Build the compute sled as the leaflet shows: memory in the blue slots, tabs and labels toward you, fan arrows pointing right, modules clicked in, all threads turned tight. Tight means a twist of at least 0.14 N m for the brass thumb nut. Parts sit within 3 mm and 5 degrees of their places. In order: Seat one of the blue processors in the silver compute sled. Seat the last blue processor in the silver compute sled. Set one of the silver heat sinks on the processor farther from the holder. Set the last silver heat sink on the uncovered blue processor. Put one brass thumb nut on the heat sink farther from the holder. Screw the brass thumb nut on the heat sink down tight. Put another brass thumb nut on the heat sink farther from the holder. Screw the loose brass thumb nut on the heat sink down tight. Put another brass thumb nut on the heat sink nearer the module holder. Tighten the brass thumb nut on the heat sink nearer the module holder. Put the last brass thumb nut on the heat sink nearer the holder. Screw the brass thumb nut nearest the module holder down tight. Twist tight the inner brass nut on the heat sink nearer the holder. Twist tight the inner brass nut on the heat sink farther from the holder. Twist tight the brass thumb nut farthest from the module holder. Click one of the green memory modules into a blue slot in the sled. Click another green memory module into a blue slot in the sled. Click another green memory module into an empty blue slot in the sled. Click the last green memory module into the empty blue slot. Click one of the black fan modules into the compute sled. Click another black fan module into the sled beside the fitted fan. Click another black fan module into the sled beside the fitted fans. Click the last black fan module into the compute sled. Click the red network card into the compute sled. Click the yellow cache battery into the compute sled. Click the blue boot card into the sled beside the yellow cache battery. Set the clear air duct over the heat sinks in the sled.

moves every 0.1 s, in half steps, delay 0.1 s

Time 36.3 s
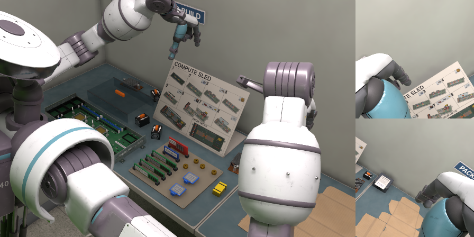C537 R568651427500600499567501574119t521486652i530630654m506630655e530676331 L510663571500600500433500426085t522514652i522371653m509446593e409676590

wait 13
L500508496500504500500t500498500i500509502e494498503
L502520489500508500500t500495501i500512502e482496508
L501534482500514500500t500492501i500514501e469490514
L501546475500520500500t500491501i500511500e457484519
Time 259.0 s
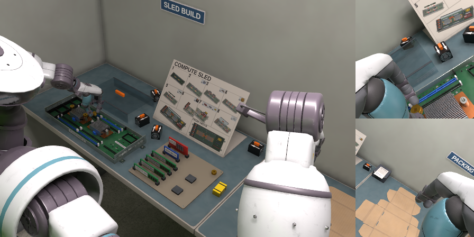C537 R565651402500600499567501574119t521486652i530630654m506630655e527677306 L411759602499600500433500426006t522461653i524423655m509445582e289665554

L501516503t501491498i501509498
Lt500494498i500506498m500500498
Lt500497499i500504499m500501500
Lm500501502
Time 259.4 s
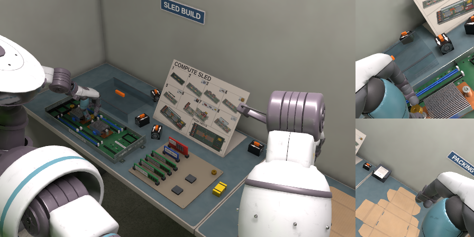C537 R565651402499600499567501574119t521486652i530630654m506630655e527677306 L409764603499600500433500426006t522460653i524423655m509444579e288666554

L500500500m500501503
Lm500500503
L500504500
L501506498
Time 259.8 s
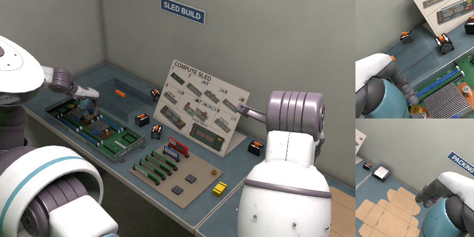C537 R565651402500600499567501574119t521486652i530630654m506630655e527677306 L409764603500600500433500426006t522461653i523423655m509445582e289666554

L499508497
L499508497
L500508500
L500508500
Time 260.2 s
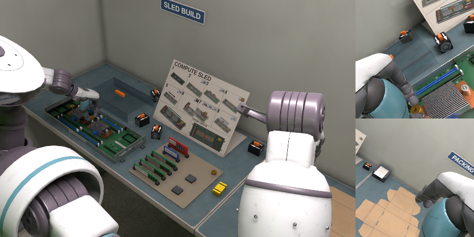C537 R565651402500600499567501574119t521486652i530630654m506630655e527677306 L409766603500600500433500426007t522461653i523423655m509445583e289666554

L500506500
L500506500
L500504500
L500504500
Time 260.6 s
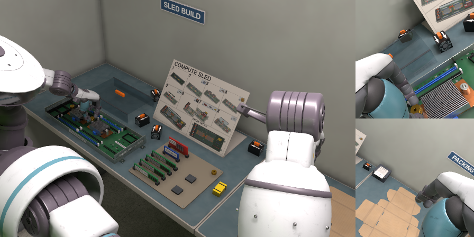C537 R565651402500600499567501574119t521486652i530630654m506630655e527677306 L409767603500600500433500426007t522461653i523423655m509445583e289666554

L500502500
L500502500
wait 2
Lt501493498i501506498m500500501
Lt500503500i500497500m500500503
Lt500505500i500495500m500500504
Lm500500504
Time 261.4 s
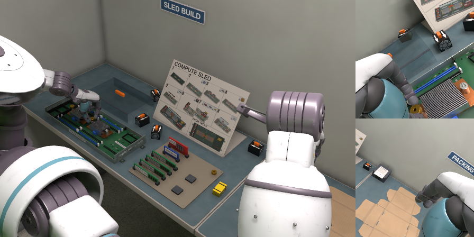C537 R565651402500600499567501574119t521486652i530630654m506630655e527677306 L409767603500600500433500426007t522461653i524423655m509445584e289667554

Lm500500503
Lm500500502
Lt500499500i500501500m500500502
Lt500496500i500504500
Lt501490499i501510499m500499502
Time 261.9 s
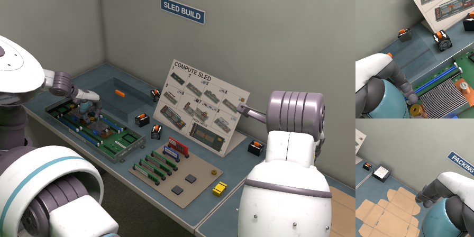C537 R565651402500600499567501574119t521486652i530630654m506630655e527677306 L409767603500600500433500426013t521465653i524418655m509445589e290667554

Lt501487498i501513498
Lt499488497i502512497
Lt498489497
Lt497489497i503511497
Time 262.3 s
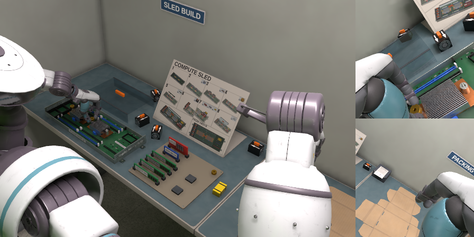C537 R565651402500600499567501574119t521486652i530630654m506630655e527677306 L409767603500600500433500426006t521461653i524424655m509444591e290667554

Lt496488497i504511497m500500501
Lt496487498i505512497
Lt496486498i505513497
Lt497485498i504513497
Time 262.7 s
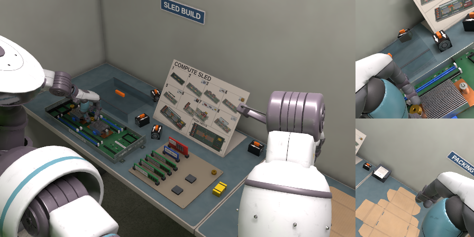C537 R565651402500600499567501574119t521486652i530630654m506630655e527677306 L409767602500600500433500426004t515459653i529426655m509444591e290667554

Lt499485498i503513497
Lt501486498i501512497
Lt497497500i503501500
Lt495501500i504497500
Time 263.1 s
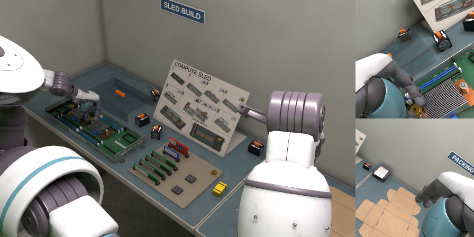C537 R565651402500600499567501574119t521486652i530630654m506630655e527677306 L409767602500600500433500426000t508455653i536431655m509444592e289667554

Li505496500
Lt499504499i501494500
Lt506508500i494492500
Lt513509500i488491500
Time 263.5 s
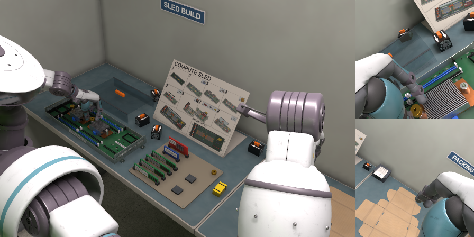C537 R565651402500600499567501574119t521486652i530630654m506630655e527677306 L409767603499600500433500426000t504456653i540427655m509444592e290667554

Lt515508500i486493500
Lt511502500i491499500
Lt506494499i496507499
Lt503488498i500513498
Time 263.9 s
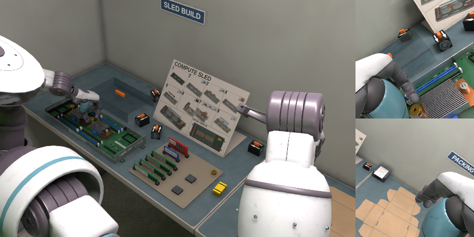C537 R565651402500600499567501574119t521486652i530630654m506630655e527677306 L409767603500600500433500426013t520465653i525419655m509444592e290667554

Lt502487497i501513497
Lt498489497
Li503511497
Lt497489497i504511497
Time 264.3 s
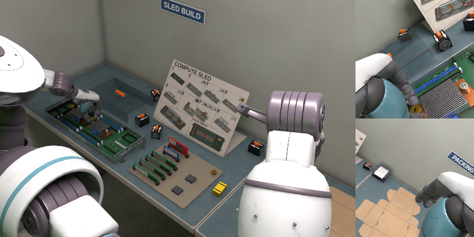C537 R565651402500600499567501574119t521486652i530630654m506630655e527677306 L409767603500600500433500426005t521460653i524424655m509444592e290667554

Lt497488498i505511497
Lt496487498i504512497
Lt497486498i504512497
Lt498485498i503513497
